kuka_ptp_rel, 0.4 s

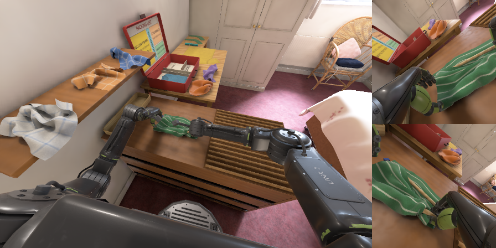R joints 69 6 -100 79 32 -67 95, 525 65 719, 1 9 -100, 100 -4 1, 0, tips 15 38 125, 22 51 126, 4 48 126, -12 47 122, -28 49 109. L joints 17 27 -7 101 26 -70 6, 538 283 759, 10 -1 -99, -99 11 -11, 51, tips 15 -14 124, 21 -80 125, 4 -80 125, -13 -80 121, -28 -82 109. Torso joints 352. Base. Head 12 50. Camera 98 17 1316, 63 13 -77, 21 -98 0

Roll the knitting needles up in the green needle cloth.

R: PTP_REL {A1 0.01, A2 0.03, A3 0.00, A4 0.07, A5 -0.02, A6 -0.03, A7 0.03}
L: PTP_REL {A1 6.27, A2 1.42, A3 -2.29, A4 -9.30, A5 8.10, A6 2.05, A7 -9.86}
L: GRIP(42.6)
L: SET_thumb({thumb_x -0.3, thumb_y -7.7, thumb_z 0.0})
L: SET_index({index_x 0.0, index_y 3.6, index_z 0.0})
L: SET_middle({middle_x 0.1, middle_y 2.6, middle_z 0.1})
L: SET_ring({ring_x 0.1, ring_y 1.4, ring_z 0.1})
